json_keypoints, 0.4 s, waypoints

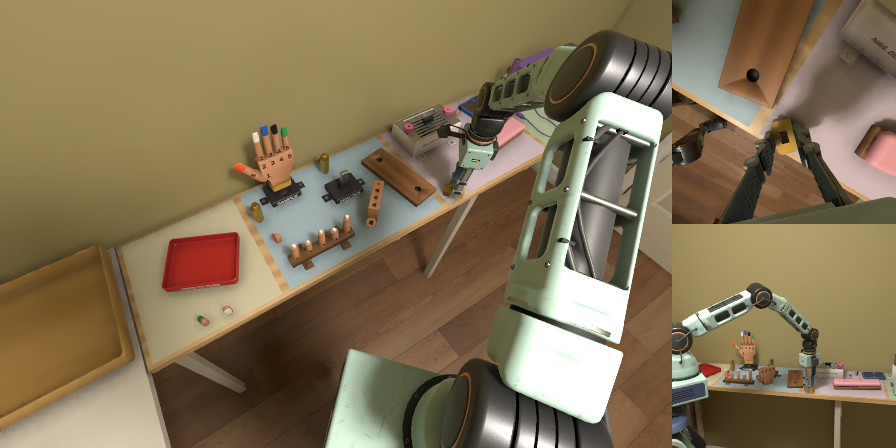R 640 -12 26, 0 1 -100, 100 7 0, 30. Base. Camera -12 154 729, 53 15 -84, 26 -96 0
{"arm": {"points": [639.5, -12.5, 145.5, 614.4, -13.4, 25.5, 664.7, -9.7, 25.6]}, "base": [0.0, 0.0, 0.000]}

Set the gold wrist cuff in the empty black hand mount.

{"arm": {"points": [639.5, -12.5, 150.5, 629.6, -12.3, 30.5, 649.5, -10.8, 30.5]}}
